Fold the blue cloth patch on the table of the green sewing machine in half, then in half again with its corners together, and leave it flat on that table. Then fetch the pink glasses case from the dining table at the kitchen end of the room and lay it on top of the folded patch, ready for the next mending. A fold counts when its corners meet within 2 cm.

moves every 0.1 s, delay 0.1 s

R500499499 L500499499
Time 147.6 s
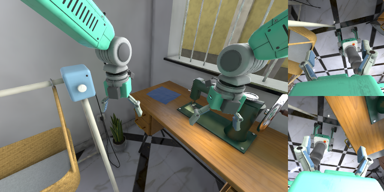C532 R556572319500600500599500483116e577465256 L478570333500600500599500483116e441464276 E510532

L499503493
L498509484
L497517473
L496524464
L495528458
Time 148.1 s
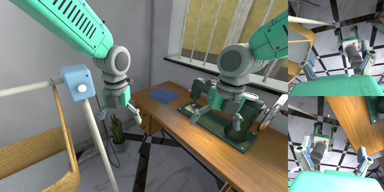C532 R556572319500600500599500483116e577465256 L477576326500600500599500483116e442463275 E510532

L495530455
L495531454
L495532454
L495530455
L495528457
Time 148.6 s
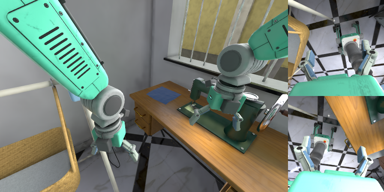C532 R556572319500600500599500483116e577465256 L475593303500600500599500483116e449463271 E510532

L496523464
L497518474
L498510484
hold
R499498499
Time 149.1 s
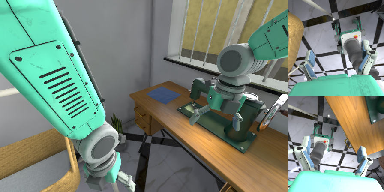C532 R556572319500600500599500483116e577465256 L473603289500600500599500483116e459466272 E510532

hold
hold
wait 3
L499498499
hold
hold
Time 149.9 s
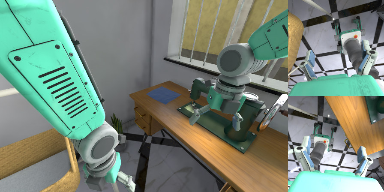C532 R556572319500600500599500483116e577465256 L473602289500600500599500483116e458466272 E510532

hold
L500499499 B502500504
B507499513
B514498526
B522497540
B528496552
